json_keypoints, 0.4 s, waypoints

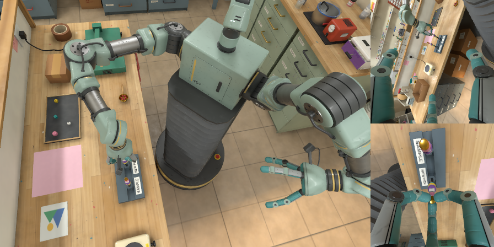R 500 -107 154, 0 0 -100, 22 -97 0, 7, tips 0 -12 132, 11 6 131, -10 6 132. L 329 353 382, 38 -79 -49, -89 -18 -41, 142, tips 0 82 147, 71 -41 147, -71 -41 147. Base. Camera 660 190 1037, -44 -19 -88, -57 81 11
{"right": {"points": [499.9, -106.8, 273.9, 496.5, -94.0, 153.9, 502.6, -120.7, 154.0], "thumb": [0.0, -11.6, 131.6], "index": [10.8, 5.9, 131.5], "middle": [-9.8, 5.5, 131.7]}, "left": {"points": [283.5, 447.4, 440.2, 257.0, 338.3, 348.7, 401.8, 367.6, 415.3], "thumb": [0.0, 82.0, 146.6], "index": [71.1, -41.0, 146.5], "middle": [-71.1, -41.0, 146.5]}, "base": [0.0, 0.0, 0.000]}

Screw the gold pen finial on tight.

{"right": {"points": [500.0, -106.5, 273.7, 507.3, -100.5, 153.7, 491.8, -113.1, 153.8], "thumb": [0.0, -7.4, 128.7], "index": [4.3, 2.8, 127.2], "middle": [-3.9, 2.4, 127.9]}, "left": {"points": [283.5, 447.1, 440.1, 257.0, 338.1, 348.5, 401.8, 367.4, 415.3]}}
